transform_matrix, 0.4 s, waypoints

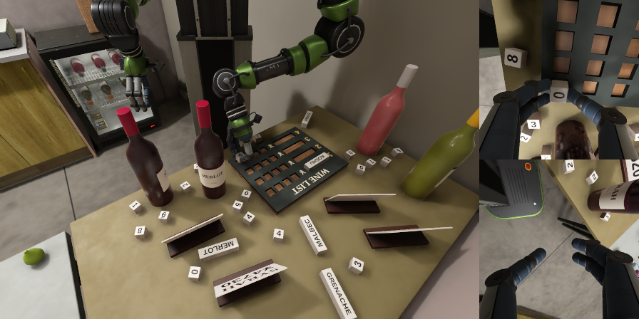R 110 -221 1015, 33 -1 -95, 95 0 33, 37, tips 0 -28 146, 12 26 146, -12 26 146. L 193 84 872, 0 0 -100, 81 58 0, 20, tips 0 18 145, 12 -18 147, -12 -19 147. Base. Camera 719 86 1389, -70 -1 -72, 0 100 -1
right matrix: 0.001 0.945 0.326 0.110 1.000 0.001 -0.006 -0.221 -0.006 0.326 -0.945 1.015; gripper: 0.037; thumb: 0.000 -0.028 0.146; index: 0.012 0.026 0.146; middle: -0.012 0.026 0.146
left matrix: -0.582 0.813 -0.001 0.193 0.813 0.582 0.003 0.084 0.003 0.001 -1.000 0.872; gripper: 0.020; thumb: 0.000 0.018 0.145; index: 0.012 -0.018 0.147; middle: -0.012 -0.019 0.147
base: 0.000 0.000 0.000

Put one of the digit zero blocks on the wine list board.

right matrix: 0.001 0.946 0.326 0.110 1.000 0.001 -0.007 -0.221 -0.007 0.326 -0.945 1.015; gripper: 0.038; index: 0.012 0.027 0.147; middle: -0.012 0.027 0.147
left matrix: -0.581 0.814 -0.002 0.193 0.814 0.581 0.002 0.083 0.003 -0.001 -1.000 0.867; gripper: 0.005; thumb: 0.000 0.010 0.142; index: 0.012 -0.011 0.144; middle: -0.012 -0.011 0.144
